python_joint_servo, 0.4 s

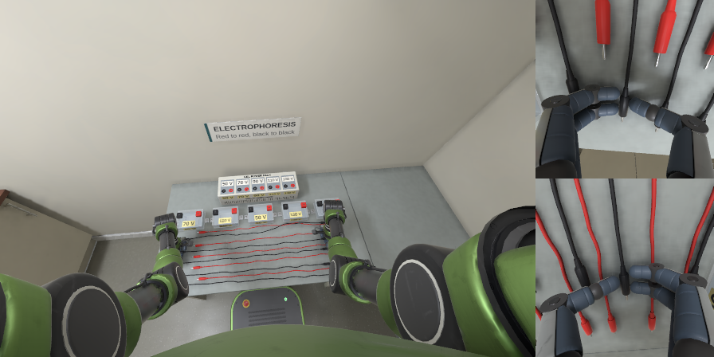R joints 16 7 58 -10 -103 -14, 373 -322 818, 2 0 -100, 100 0 2, 11, tips 0 -15 127, 12 14 130, -12 14 130. L joints 25 11 53 -15 -100 -22, 373 386 818, 2 0 -100, -100 0 -2, 11, tips 0 14 127, 12 -15 130, -12 -15 130. Torso joints 846. Base. Camera 96 -7 1839, 55 -5 -83, -9 -100 0
right.servo_j([0.274, 0.117, 1.020, -0.173, -1.795, -0.249])
right.gripper.move(0.011)
right.move_thumb(0.000, -0.015, 0.127)
right.move_index(0.012, 0.014, 0.130)
right.move_middle(-0.012, 0.014, 0.130)
left.servo_j([0.430, 0.186, 0.927, -0.270, -1.739, -0.390])
left.gripper.move(0.011)
left.move_thumb(0.000, 0.014, 0.127)
left.move_index(0.012, -0.015, 0.130)
left.move_middle(-0.012, -0.015, 0.130)
torso.move(0.846)
base.move(0.000, 0.000, 0.000)

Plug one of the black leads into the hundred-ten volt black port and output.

right.servo_j([0.272, 0.128, 0.988, -0.170, -1.773, -0.245])
right.gripper.move(0.009)
right.move_thumb(0.000, -0.012, 0.128)
right.move_index(0.012, 0.011, 0.130)
right.move_middle(-0.012, 0.011, 0.130)
left.servo_j([0.429, 0.195, 0.896, -0.267, -1.719, -0.385])
left.gripper.move(0.010)
left.move_thumb(0.000, 0.014, 0.129)
left.move_index(0.012, -0.011, 0.131)
left.move_middle(-0.012, -0.011, 0.130)
torso.move(0.844)
